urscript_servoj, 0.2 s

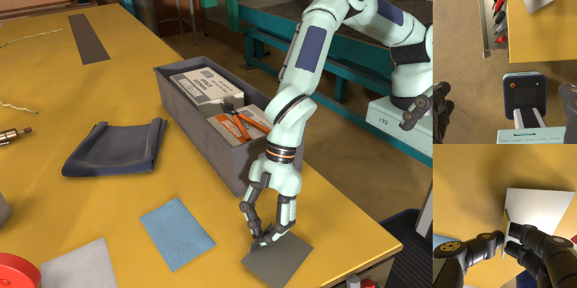R joints -13 60 11 72 -52 45 -85, 777 42 46, 35 18 -92, -45 89 0, 0, tips 0 -11 176, 15 9 177, -15 9 178. L joints -17 11 -1 104 -45 85 89, 493 201 277, 0 0 -100, 0 -100 0, 152, tips 0 92 177, 15 -91 178, -15 -91 178. Torso joints 528. Camera 1013 456 611, -29 -78 -56, -91 40 -9
servoj([-0.2344, 1.0438, 0.1951, 1.2481, -0.9091, 0.7871, -1.4782]) # right
rq_move(255) # right
set_thumb([0.000, -0.011, 0.176]) # right
set_index([0.015, 0.009, 0.177]) # right
set_middle([-0.015, 0.009, 0.178]) # right
servoj([-0.3028, 0.1890, -0.0244, 1.8173, -0.7814, 1.4897, 1.5470]) # left
rq_move(0) # left
set_thumb([0.000, 0.092, 0.177]) # left
set_index([0.015, -0.091, 0.178]) # left
set_middle([-0.015, -0.091, 0.178]) # left
set_torso([0.528])

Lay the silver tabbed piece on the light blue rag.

servoj([-0.2420, 1.0140, 0.2058, 1.2362, -0.9019, 0.8367, -1.5107]) # right
set_thumb([0.000, 0.002, 0.170]) # right
set_index([0.015, -0.001, 0.174]) # right
set_middle([-0.015, -0.003, 0.173]) # right
servoj([-0.3026, 0.1884, -0.0245, 1.8184, -0.7812, 1.4885, 1.5477]) # left
